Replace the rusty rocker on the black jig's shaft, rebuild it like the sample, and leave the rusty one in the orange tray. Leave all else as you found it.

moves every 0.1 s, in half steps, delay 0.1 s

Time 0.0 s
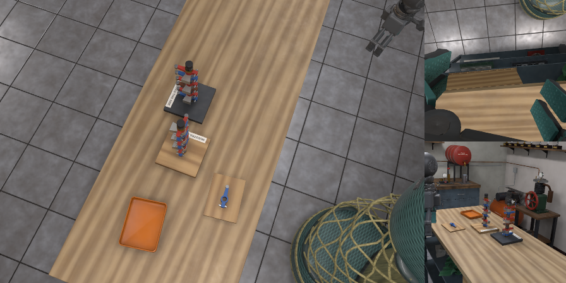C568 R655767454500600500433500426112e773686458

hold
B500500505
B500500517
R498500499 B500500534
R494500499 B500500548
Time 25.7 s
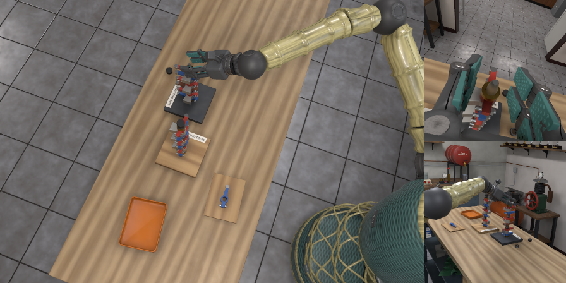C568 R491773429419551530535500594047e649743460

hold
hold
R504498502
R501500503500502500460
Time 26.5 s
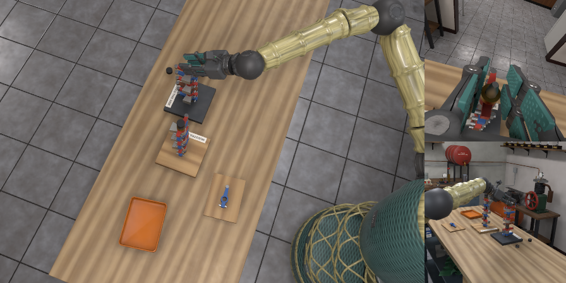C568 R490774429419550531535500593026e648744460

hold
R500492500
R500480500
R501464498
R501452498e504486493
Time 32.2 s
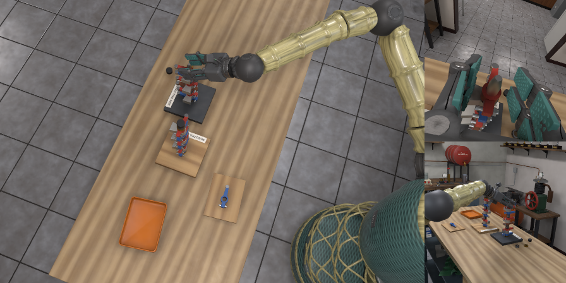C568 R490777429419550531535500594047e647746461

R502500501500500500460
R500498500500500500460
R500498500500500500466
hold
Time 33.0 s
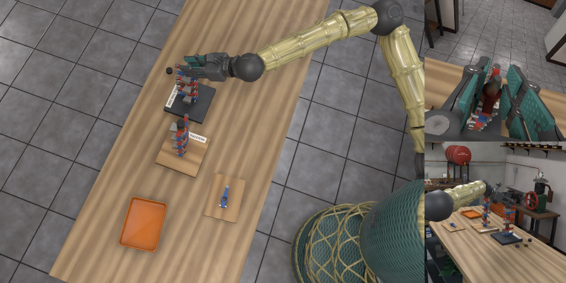C568 R490777430419550531535500594026e648745461

R502440501
R503426499e506470487
R512436490e507476490
R522462473e511484496
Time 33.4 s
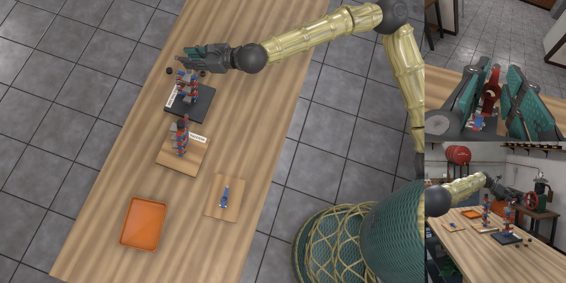C568 R491764429419550531535500594026e649741459

R538498454e516492503
R551532440e518498509
R556554436e517504511
R555564433e511510510
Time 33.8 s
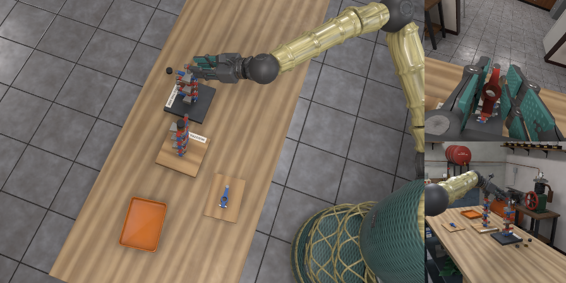C568 R500766419419549531536500593026e652739460

R552570434e503514508
R551572436e497512505
R549576435498500499500e490514502
R544578437e482518500
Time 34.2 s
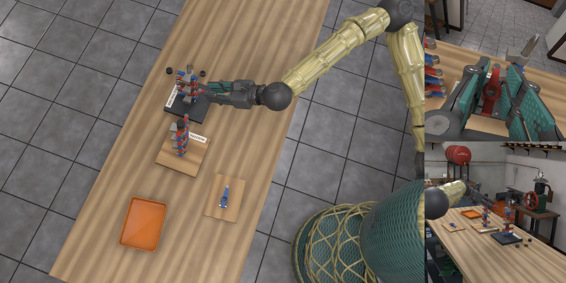C568 R512781405419549531536500593026e654742462

R538580436e473516496
R533582436e466518492
R526584437500502500500e455520487
R521586439e448522483
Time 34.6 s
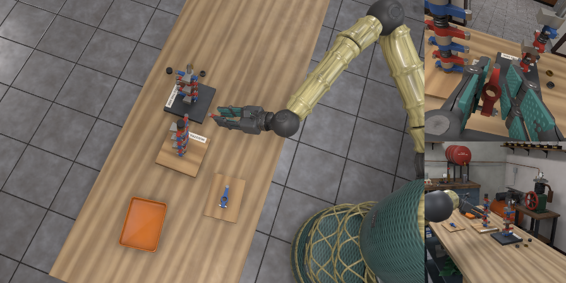C568 R521799392419550531536500593026e648746461

R518588440e444526482
R516588441e441532480
R513584446e442534478
R510578456e448532479
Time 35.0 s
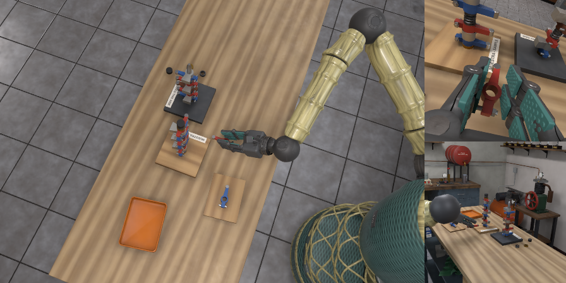C568 R524819379419550532537500593026e636752457

R507558472e466526488
R503538486e479518492
R502518496e494510499
hold
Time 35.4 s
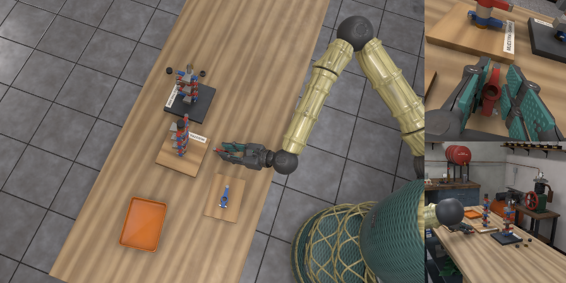C568 R526831374419550532537500593026e627758453

hold
R500498500
R500500500500500500521
hold
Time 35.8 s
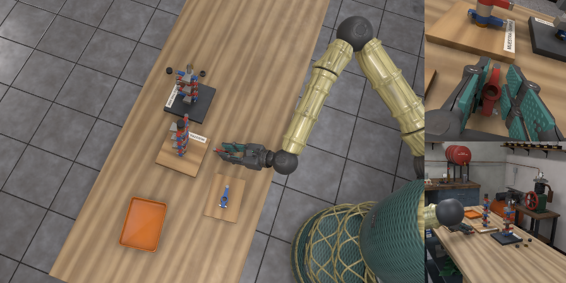C568 R526831374419550532537500593026e627758454

hold
hold
R500496500
R496482507
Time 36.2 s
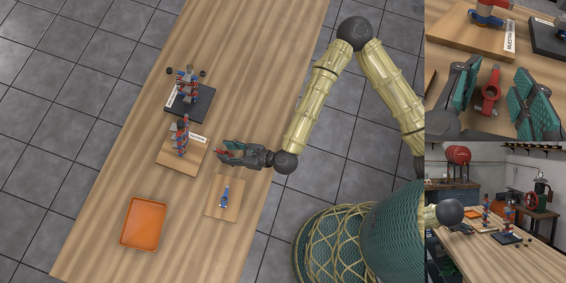C568 R526831374419550532537500593047e627758454

R489462517
R480444537e538476518
R474432554500500500507e549478524
R469428563e551476523
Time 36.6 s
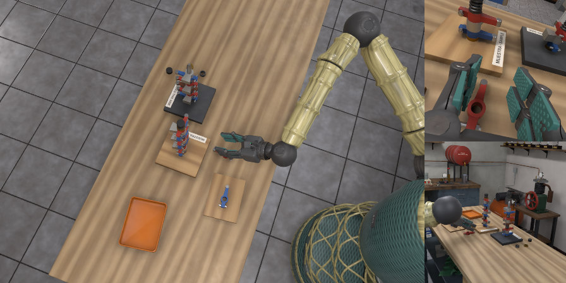C568 R522821380419550532537500593047e632754455

R467426564500498500510e550476520
R466428566e545480517
R466430566500500500506e539484515
R465432567e534486512
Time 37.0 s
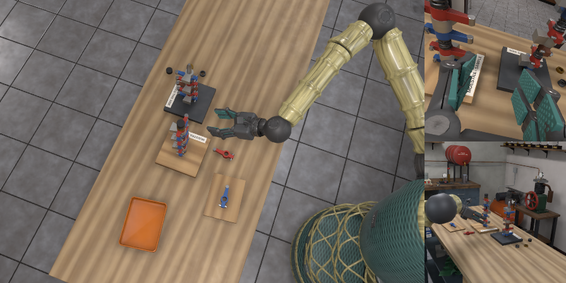C568 R515805394419550531536500593064e643749460

R464430569500500500503e531486509
R464434569e526486506
R459438569e519488503
R454442571e509492500
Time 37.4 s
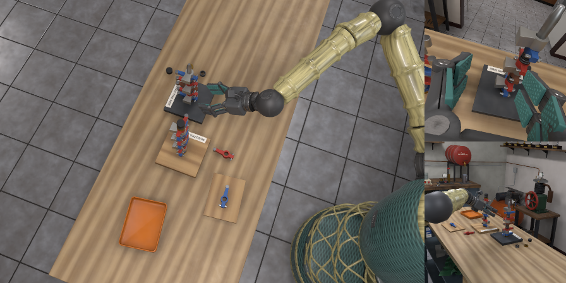C568 R507790409419550531536500593071e650746462

R451448568502500501500e501494498
R447462563e489498495
R446484551e479504492
R454504531e476506490
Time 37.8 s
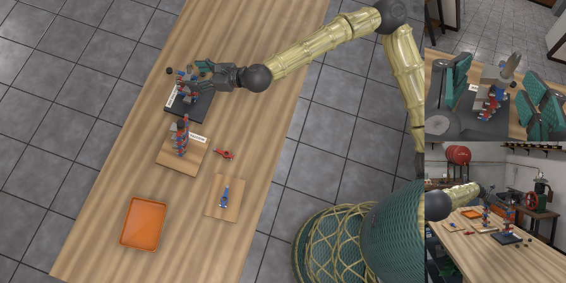C568 R495781424419550531536500593071e650745461

R468512516e478510494
R485510504e487508498
hold
hold
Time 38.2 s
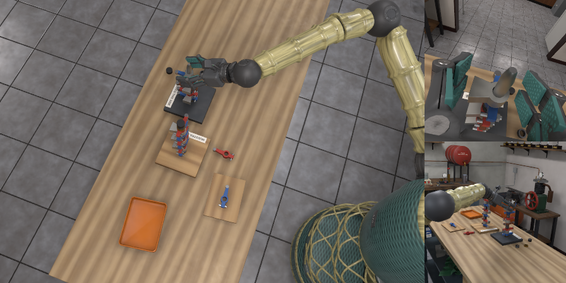C568 R489782427419550531536500593071e645746460

R501498498
hold
hold
R501500498500500500460
R501500498500500500460
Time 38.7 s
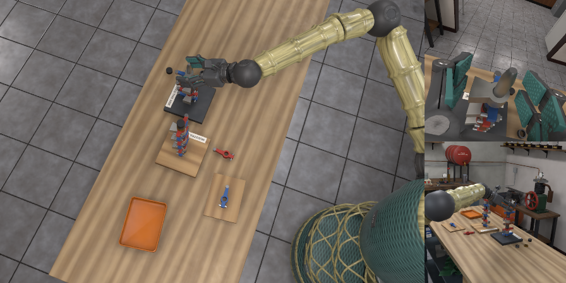C568 R489782427419550531536500593070e645746460

R500500500500500500460
R499500502500500500460
R500498500500500500490
R500498500500500500490
R500492500500500500490
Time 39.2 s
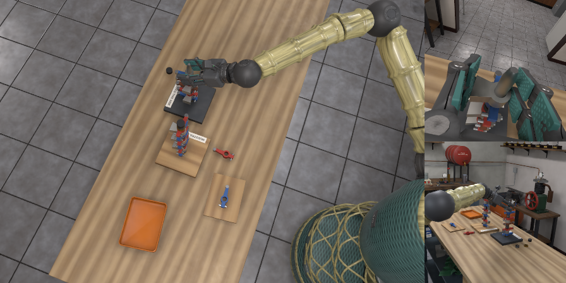C568 R489782427419550530535500593049e645746460

R500480500
R500462500
R500446500e504480491
R500434500e504480491
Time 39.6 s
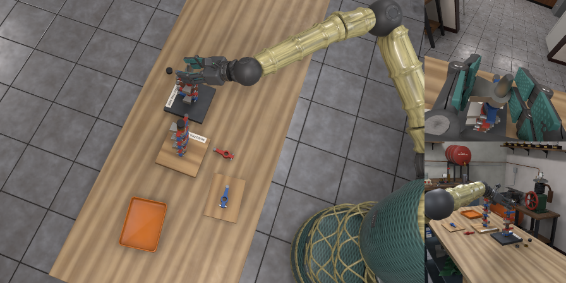C568 R489778427419550530535501594049e646744459

R500428500e505476489
R507436499e511476492
R520454496e518482500
R540482495e533494514
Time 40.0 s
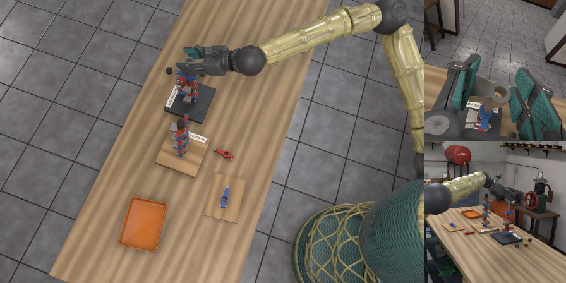C568 R490764427419550530535500594049e648739457

R565516494e549506526
R579542494e558518535
R580558490e556526536
R577568489e554530535
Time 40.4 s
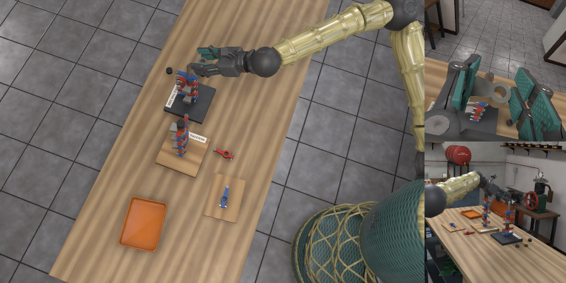C568 R503766426419550531536500593049e658740463

R575572492e553534533
R576574495e551538532
R573576496e549540531
R568578498e546542529
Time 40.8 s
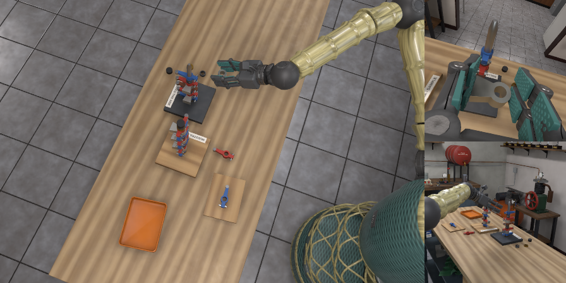C568 R520781425419550531536500593049e669748470

R564582500e543544526
R561586503e541548525
R557588506e539548521
R551590509e535550519
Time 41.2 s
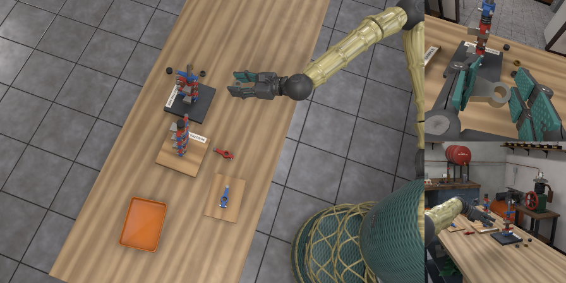C568 R534799425419550531536500593049e679758476

R547592509e531552518
R542590509e529546514
R538584509e525546512
R528566507e514536507
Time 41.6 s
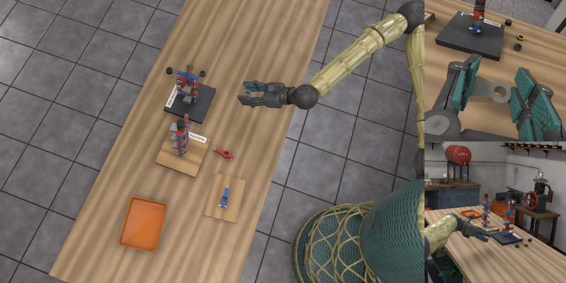C568 R545820428419550531536500593049e687769480

R515546501e506524505
R504526500
R500510500
hold
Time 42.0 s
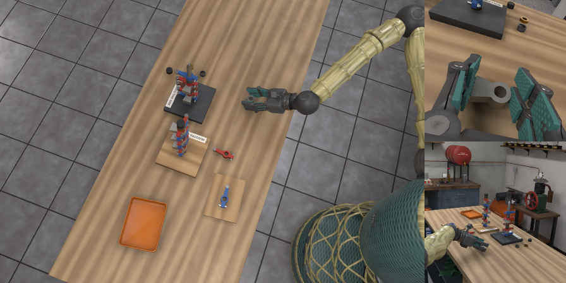C568 R549831429419550531536500593049e689774482

hold
R501498498500502500521
hold
hold
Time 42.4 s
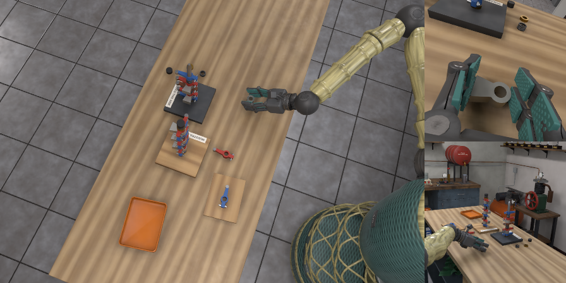C568 R549831429419550531536500593054e689774482

R498500499
R496490498
R494470499
R484448497
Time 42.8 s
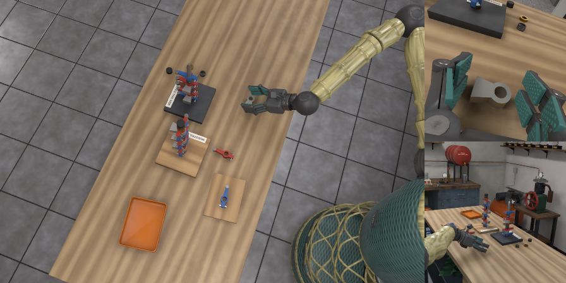C568 R548830429419550531536500593070e689774482

R468428493
R453418492500500500493e470458488
R444416492
R440420491500498500486
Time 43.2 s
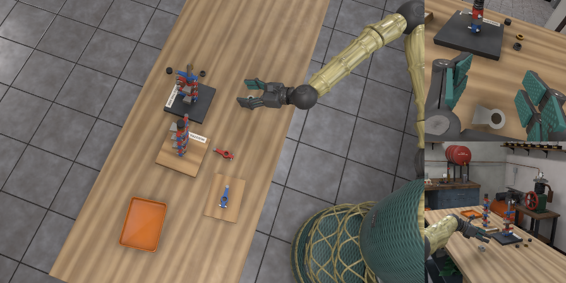C568 R542816428419550531536500593070e685766480

R436422489
R434424490502500501494e450456475
R433428492e448462475
R427432495500500500497e447462472
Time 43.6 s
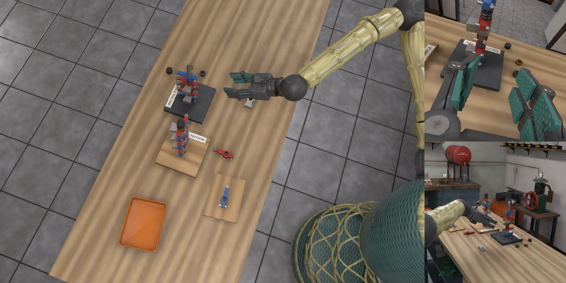C568 R528799426419550531536500593050e675756475

R424436496e444460468
R418446500e440468468
R411462505e435478468
R412484511e436492471
